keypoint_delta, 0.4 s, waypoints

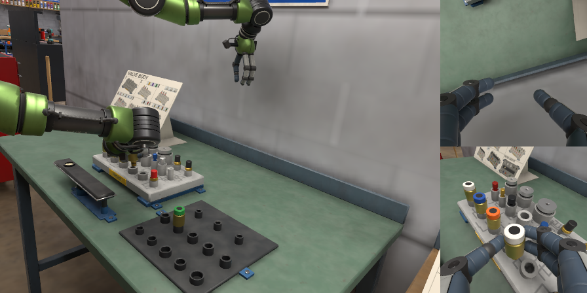R -225 330 861, -2 52 85, 97 -19 14, 21, tips 0 -19 145, 12 19 146, -12 20 147. L 86 128 1149, 0 100 0, -39 0 92, 53, tips 0 36 146, 12 -34 147, -12 -34 147. Base. Camera 440, 3 32 95, 100 -9 0

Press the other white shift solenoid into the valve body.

R500526506509442527481457519t500515494i500487495m500487496 L500500500498500504502500496t500501500i500500500m500499500 B500500500
